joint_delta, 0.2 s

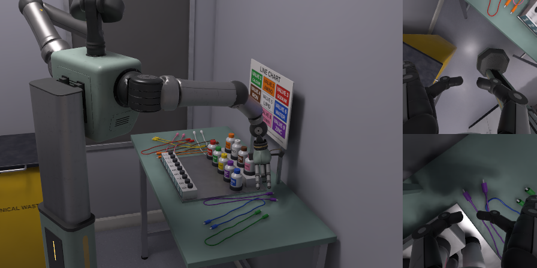R joints 85 21 -127 51 -64 8 -86, 643 -347 67, 0 -25 -97, -85 -51 13, 23, tips 0 -21 129, 23 101 131, 0 19 130, -23 101 131. L joints -1 124 -8 131 -60 20 -136, 355 430 316, 0 0 -100, 0 -100 0, 23, tips 0 21 129, 23 -100 131, 0 -19 131, -23 -100 131. Torso joints 880. Base. Camera -818 -1281 993, 69 62 -39, 68 -73 3

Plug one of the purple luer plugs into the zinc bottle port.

R491501495486516503483499t500500499i500502498m500500500r500502498 L499500501500500500501501t500500500i500497497m500500500r500497497 B500500500
